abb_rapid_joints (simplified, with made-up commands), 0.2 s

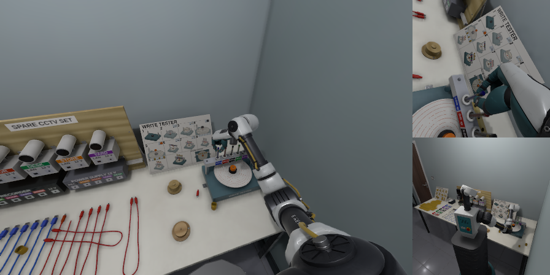R joints 28 33 95 53 -86 -29, 542 -352 212, 7 0 -100, 81 58 6, 0, tips 15 37 124, 16 57 125, 6 45 63, -10 43 56, -22 42 50. Torso joints 420. Base. Camera 71 -44 736, 70 -35 -62, -45 -89 0
MoveAbsJ [28.1,33.0,94.9,53.2,-85.8,-28.5], v10, fine, tool0;
g_MoveTo 0.0;
Set_thumb [15.3,36.9,123.7];
Set_index [16.3,56.6,125.2];
Set_middle [6.2,44.8,63.0];
Set_ring [-10.1,43.0,55.5];
Set_little [-22.0,41.9,50.4];
Set_torso [420.5];
Set_base [0.0,0.0,0.0];

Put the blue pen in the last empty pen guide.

MoveAbsJ [27.2,32.8,94.7,52.9,-84.6,-29.1], v40, fine, tool0;
Set_thumb [16.9,47.0,120.6];
Set_index [17.8,46.6,121.5];
Set_middle [6.2,44.8,62.9];
Set_ring [-10.2,43.3,55.4];
Set_little [-21.6,41.9,50.3];
Set_base [0.1,0.1,0.0];
